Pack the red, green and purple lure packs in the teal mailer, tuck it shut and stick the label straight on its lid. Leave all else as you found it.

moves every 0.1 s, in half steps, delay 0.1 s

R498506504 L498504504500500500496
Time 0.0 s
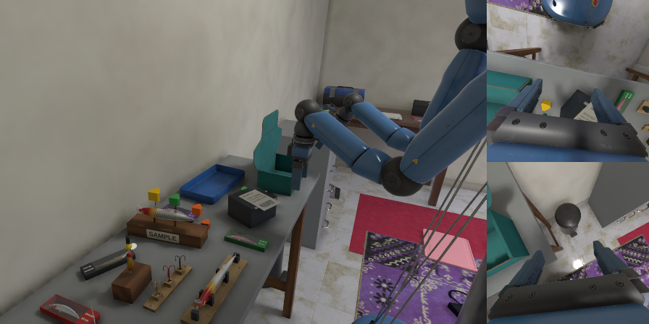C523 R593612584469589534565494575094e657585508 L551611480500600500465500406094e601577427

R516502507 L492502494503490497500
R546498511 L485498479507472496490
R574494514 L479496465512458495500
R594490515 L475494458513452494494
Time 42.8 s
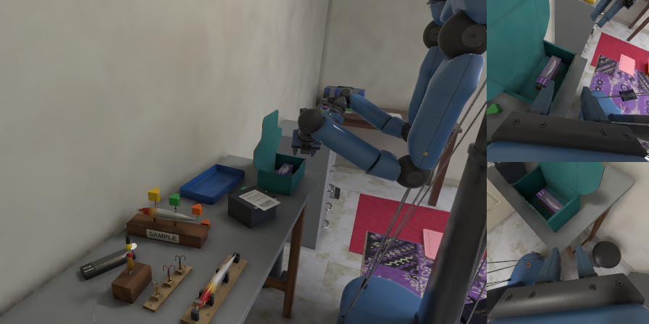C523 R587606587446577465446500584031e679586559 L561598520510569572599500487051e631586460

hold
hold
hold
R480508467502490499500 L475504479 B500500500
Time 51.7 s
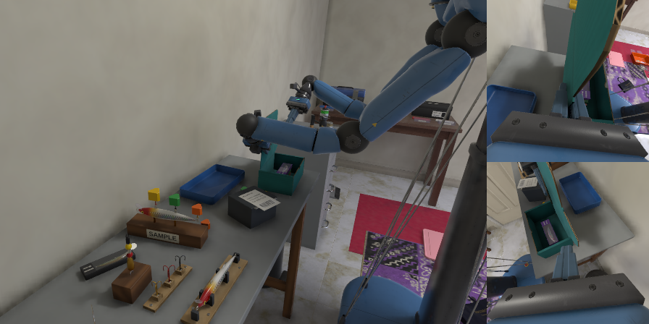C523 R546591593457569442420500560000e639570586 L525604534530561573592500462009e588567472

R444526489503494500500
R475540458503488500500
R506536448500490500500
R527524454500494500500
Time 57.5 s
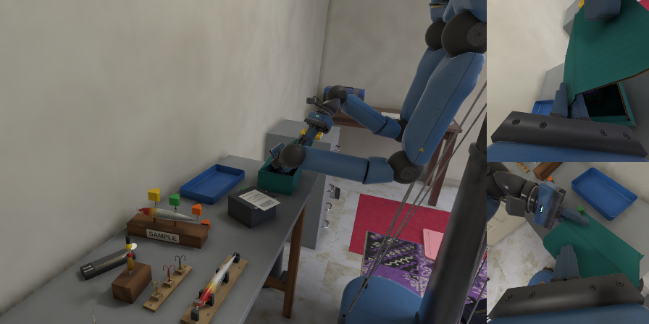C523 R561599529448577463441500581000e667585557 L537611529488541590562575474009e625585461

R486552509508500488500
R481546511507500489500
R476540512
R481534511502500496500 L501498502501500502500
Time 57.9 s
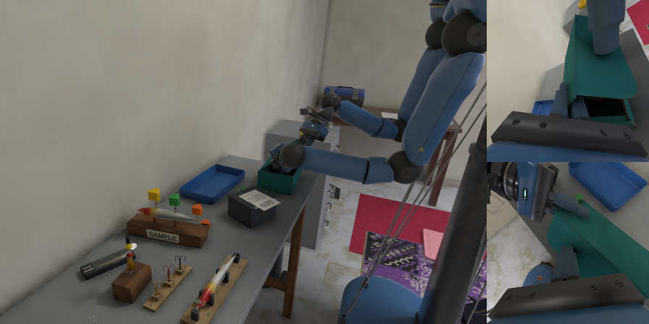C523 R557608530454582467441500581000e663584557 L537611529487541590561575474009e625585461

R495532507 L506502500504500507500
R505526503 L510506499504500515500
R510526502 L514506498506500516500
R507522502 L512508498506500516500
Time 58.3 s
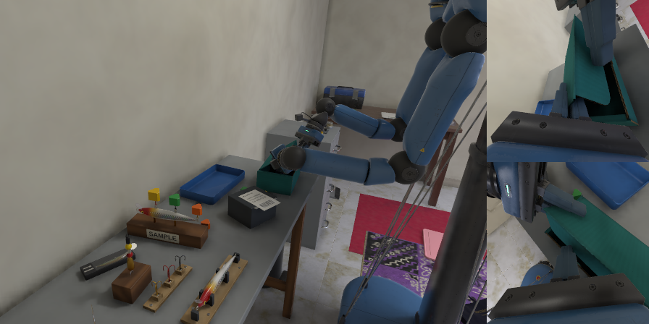C523 R556613531455583467441500581000e663585557 L537611529484538591555580477009e628585461

R504522502 L510510499506500516500
R503520503 L510510499506502516500
L511512501507502518500
R503506503 L511512501506502516500
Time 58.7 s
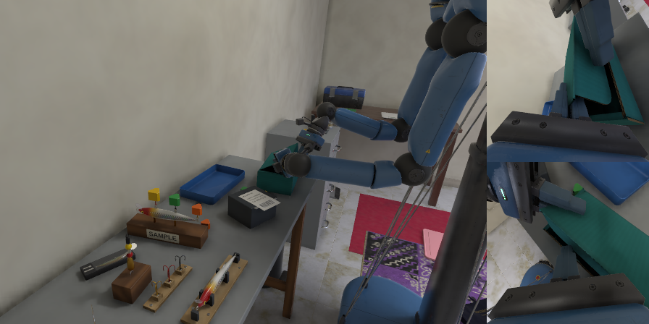C523 R557617531455583467441500581000e664585557 L538613529479530593542589481009e631586460

R506500500 L512512498504502515500
R513486497 L512512498503500510500
R526466494500500503500 L510510499501500504500
R526446494497498505500
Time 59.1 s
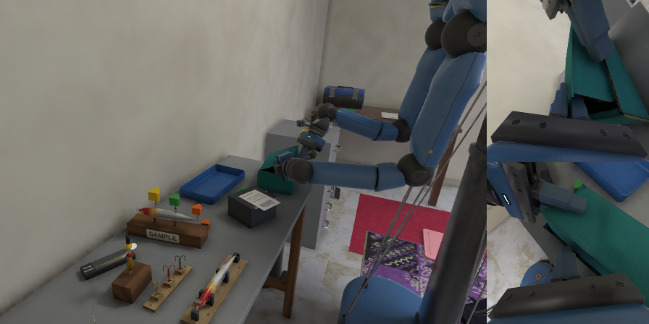C523 R560614530455583467441500581000e667585556 L538614528476526594536592483009e632586459

R516430497494496508500 L507504502
R496432508492494509500
R478450524494496508500
R467476538497498505500
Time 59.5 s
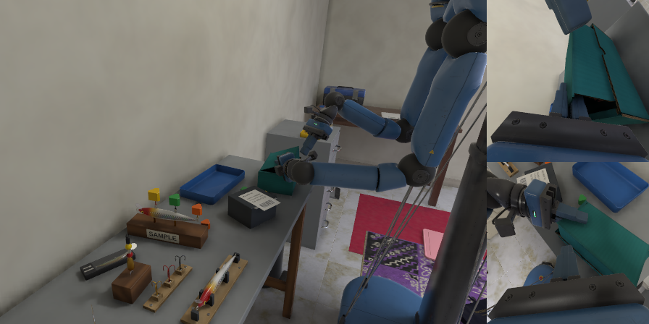C523 R560601530451579462439500579000e665585557 L539614528477526594536592483009e632586459

R462498545
R467516541
R479528531
R489526517
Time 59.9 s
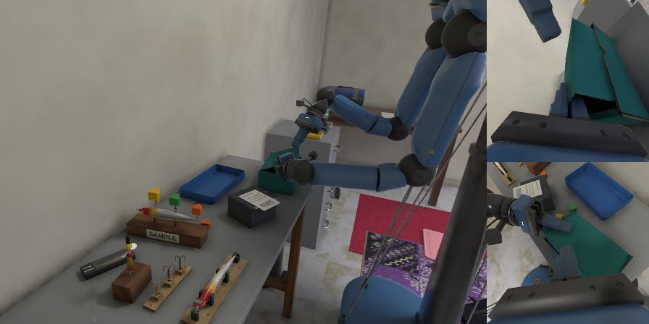C523 R552601539450578461438500579000e659584559 L539614528477526594536592483009e633586459

R498514507
hold
R504502502
hold
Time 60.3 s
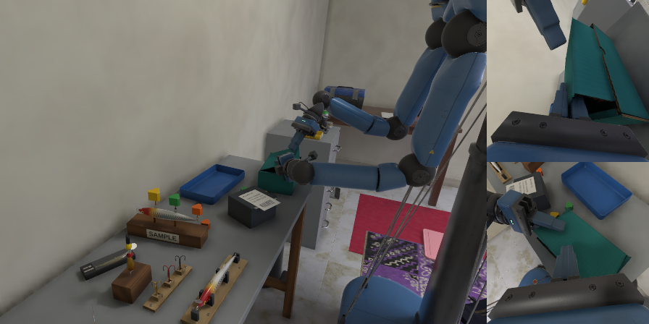C523 R551604540450578462438500579000e659584559 L539614528477526594536592483009e632586459

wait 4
R503506503500494500500 L503504500500500500513
R500512503500490500500 L504502499
R500512503 L505502496
R503508503
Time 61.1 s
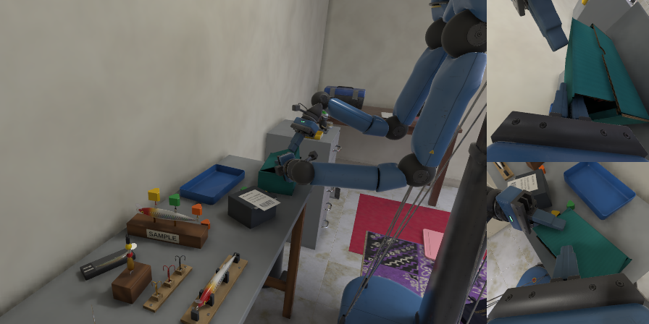C523 R551606540452578459435500576000e658583560 L539615528477526594536592483018e633586459

hold
R506504500 L504498499
R506506500 L507496489
L509492477
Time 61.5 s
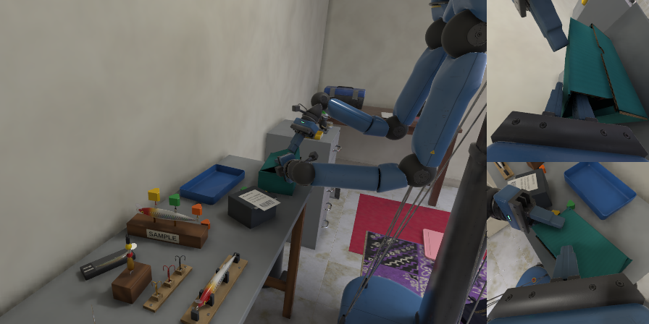C523 R551606540452578459435500576000e659583560 L540614526477526594536592483022e634586459

R504508502 L512488464
L514486454
R507506502 L516486450
R507506502 L514488452
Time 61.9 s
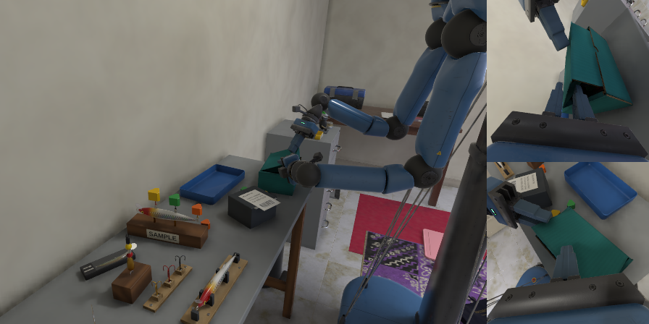C523 R551606540452578459435500576000e659584560 L542611517477526594536592483022e638586458

R504508502 L514488452
R504510502 L514486452
R508516501 L513480447498500501500
R513524500 L511478439496496501500
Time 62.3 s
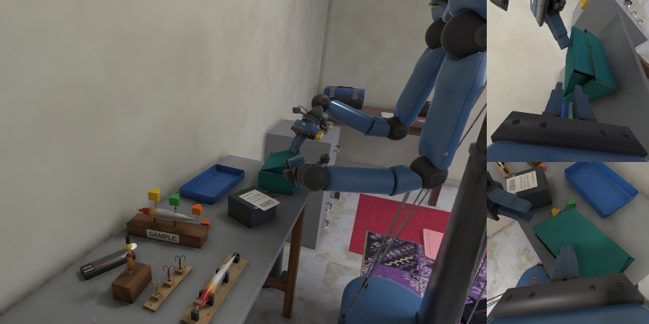C523 R552608540452578459435500576000e660584559 L544608505476526594535592483022e641587457

R514532498 L500490416483488501500
R514536498 L487508394471478503503
R513536500 L478520380464472504500
R508532501 L474528376461470504504
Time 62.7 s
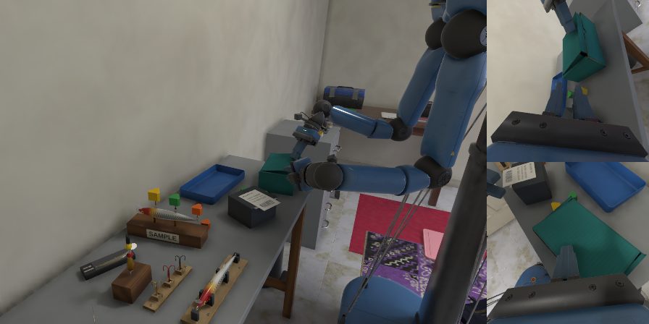C523 R554615539452578459435500576000e664585559 L542608482463542583537588472022e643587458

R506526500 L473534377461470504500
R504518502 L474536381464472504500
L477534401471478503500
L487528428480484504500
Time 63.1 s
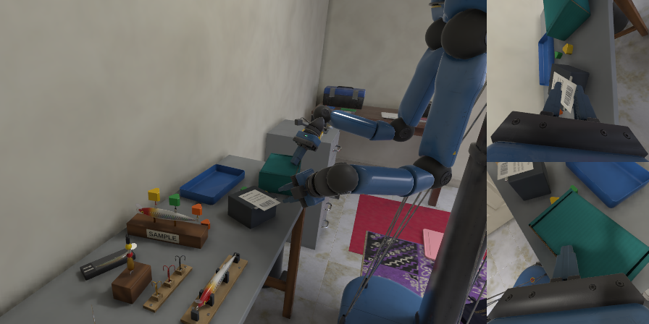C523 R555619539452578459435500576000e665585559 L536615457448559561542581458026e642587458

L494516461
L499506490
L501502502
hold
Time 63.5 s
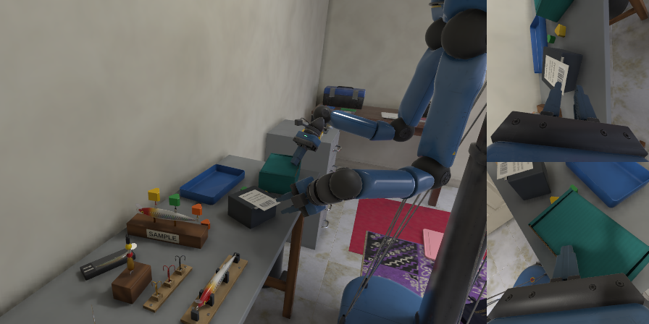C523 R555619539452578459435500576000e665585559 L535617452445561557543579456026e641587457

R501498502 L501502504
R501478504500498500500 L490512513
R496458511498496501500 L480522522
R477458538498488501500 L475522529
R457468564500478503500 L474514532
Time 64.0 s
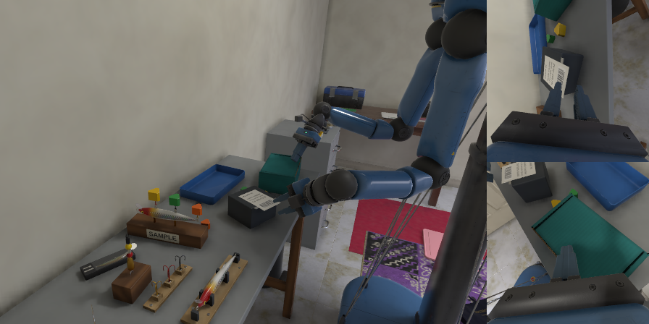C523 R552612543454577457432500573000e660584560 L531621456445561557543579456026e640587457

R449476576501474504500 L473508533
R451482578501474504500 L475504529
R459486566500476503500 L487500519
R471490550500482503500 L500498506500500500488
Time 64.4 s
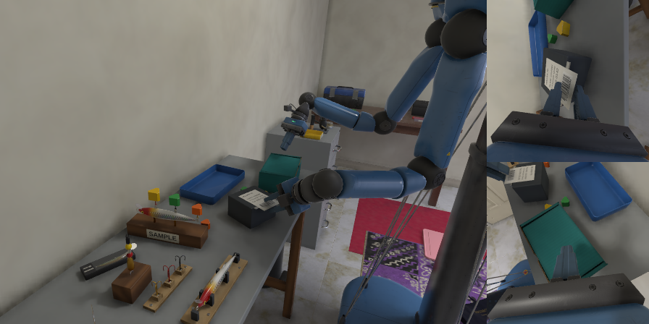C523 R542608557460576450420497560000e643577569 L526622461445561557543579456026e637586456

R486494527 L506486500
R499498508500498500500 L506476498
L506484498
hold
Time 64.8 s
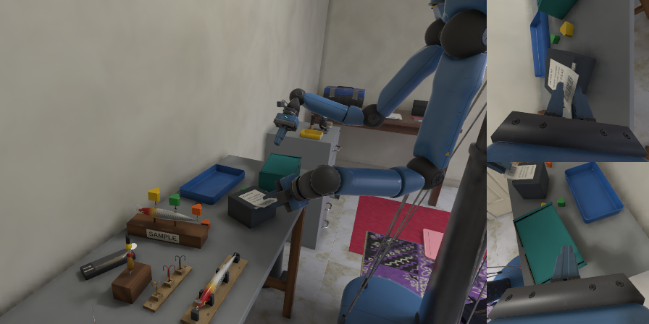C523 R539606562463576447416497555000e639575571 L526618461445561557543579456014e637586456

L503500503
L503500503500500500486
hold
hold
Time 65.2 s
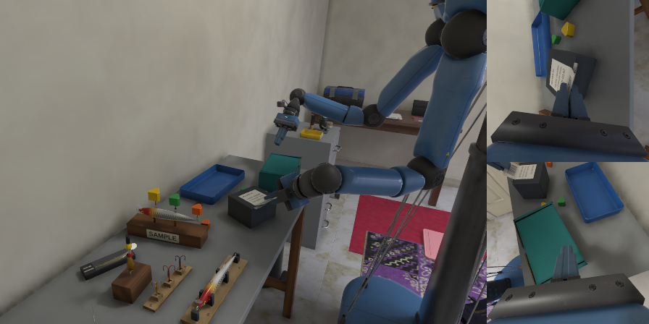C523 R539607562462576447417497555000e639575571 L526618461445561557543579456000e637586456

hold
hold
hold
L503484503
L501466504
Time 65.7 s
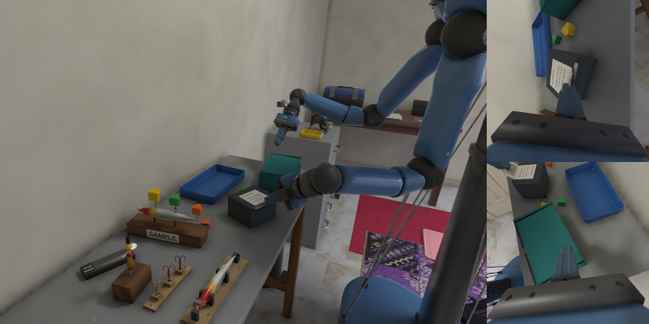C523 R539607562462576447417497555000e639575571 L526618461445561557543579456000e637586456

L498454507
L498448507
L502438506498498501500
L509432514500496500500
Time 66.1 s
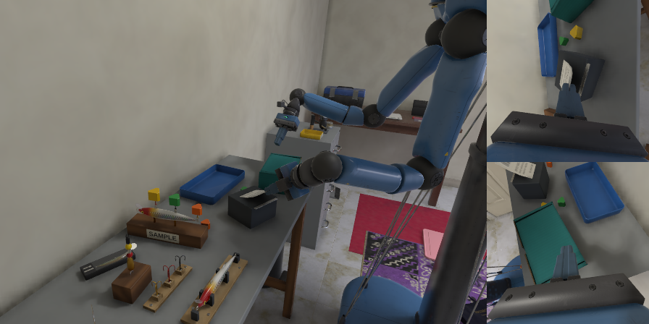C523 R539607561462576447417497555000e639575571 L525605462444561556543579456000e635586455

L517450548500488500500
L527474585500480500500
L532490606500474500500
L531496612500472500500
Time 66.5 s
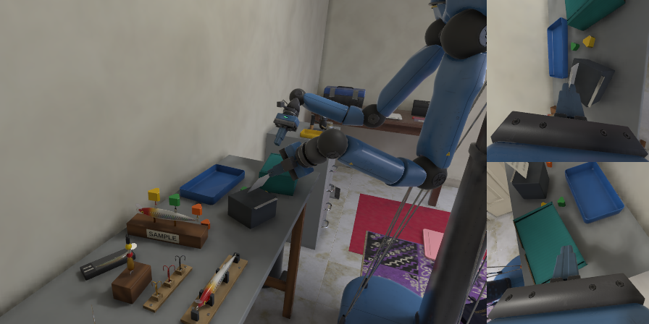C523 R539607561463576447417497555000e639575571 L529598474439562549548579461000e645586458

L531500612501472502500
L531500612501472502500
L533500611500474500500
L531502612500474500500
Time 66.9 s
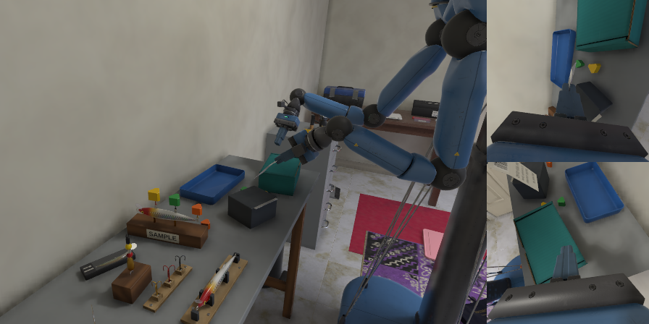C523 R539607562462576447417497555000e639575571 L535597499429561535555579472000e650586454

R501502502 L530504613500476500500
L530502613502480499500
L531504615502486499500
L530506611500490500500
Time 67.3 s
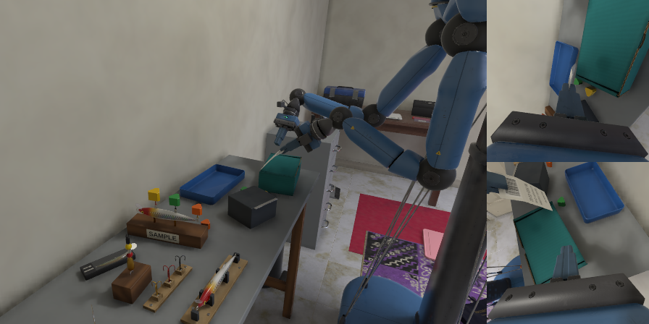C523 R539607562463576447417497555000e639575571 L542598526424562522559579483000e640586459

L526506593500494500500
L519504570
L512504537
hold
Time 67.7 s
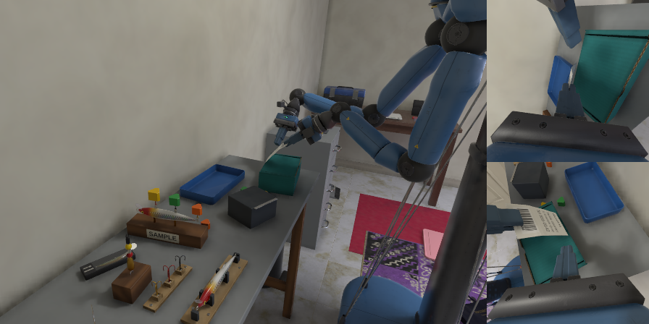C523 R539607562462576447417497555000e639575571 L546598542424561520559579484000e635586468

L503502500
hold
hold
hold
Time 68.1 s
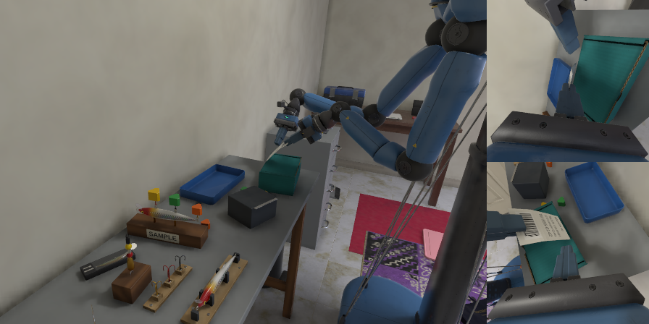C523 R539607562462576447417497555000e639575571 L546598542424562520560579484000e635586468

L503502500
hold
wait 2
L508518501
L513534500500498500500
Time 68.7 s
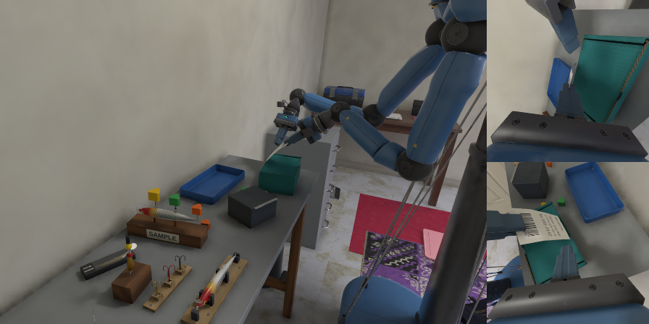C523 R539607562462576447417497555000e639575571 L546600541424562520560579484000e635586467

L519536497
R502502496 L524530498
R494508471 L526532497
R486514446500498500500 L523534496
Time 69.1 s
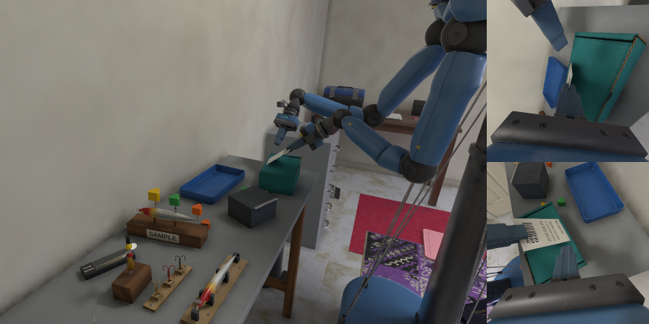C523 R538607561462576447417497555000e639575570 L549606541424562519560579485000e638586464

R482518432 L517536496
R481522427 L514538498
R487532443 L510534499
R492538465 L507528502
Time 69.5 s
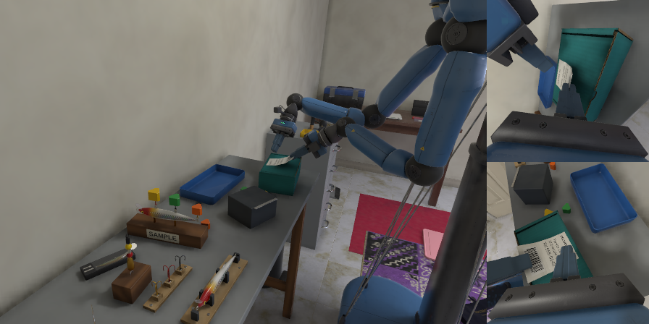C523 R534612545463576447416497554000e637574565 L553614540424562519560579485000e640586461

R498536486 L504518502
R503528497 L504508502
R504516502
hold
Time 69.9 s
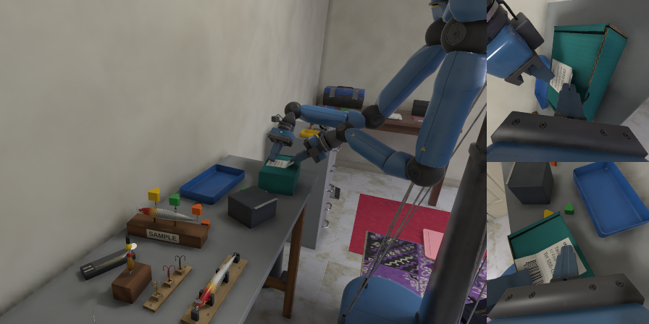C523 R533618542463576447416497554000e637574564 L553617539424561519560579485000e640586461

hold
R504506502500498500500 L504498502500500500516
L504496502
L504496502
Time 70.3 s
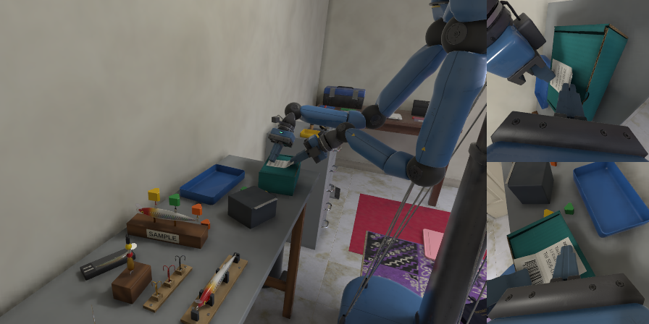C523 R533618542463576446416497554000e637574564 L553616539423561520559579485000e640586461

L504494502
hold
L504498502
L511494501
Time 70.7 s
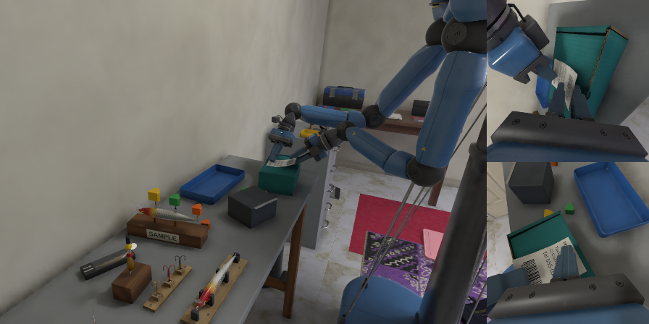C523 R533618542463576446416497554000e637574564 L553615539423561520559579485016e640586461

L520490499
L523486496
R504504502 L520486496
R504498502 L500500500
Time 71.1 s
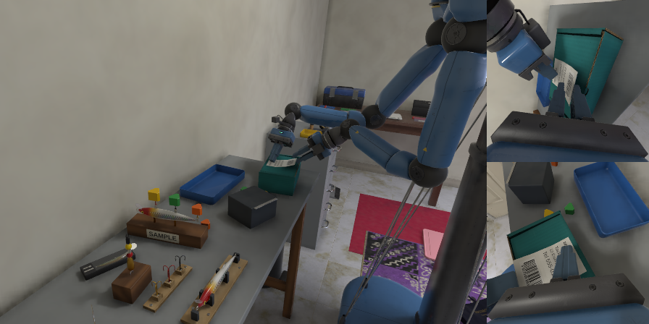C523 R533618542463576446416497554000e637574564 L557612538423561520560579485016e641587459

R508490501 L480516504
R534492500 L475522505
R560500500 L483522504
R550510500 L494520502
